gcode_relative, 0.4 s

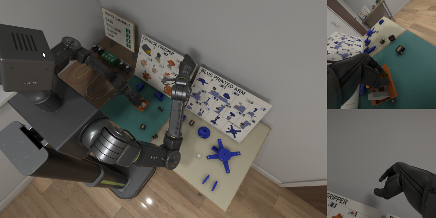R 583 -146 392, 63 56 -54, 68 -7 73, 11, tips 13 23 104, 13 56 105, 6 36 62, -9 33 56, -18 34 49. L 347 25 78, 0 0 -100, -16 99 0, 5, tips 14 -27 104, 14 -51 106, 5 -37 59, -8 -34 53, -18 -33 48. Base. Camera 80 -445 1049, 32 29 -90, 61 -79 -4

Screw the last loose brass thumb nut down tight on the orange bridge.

T1 G91 G1 X0.0 Y0.0 Z0.0 A0.0 B0.0 C0.0 S10.6
T2 G91 G1 X0.0 Y0.0 Z0.0 A0.0 B0.0 C0.0 S0.0
T2 M100 (thumb) -2.5 -0.7 0.1
T2 M100 (index) 0.8 1.1 -0.7
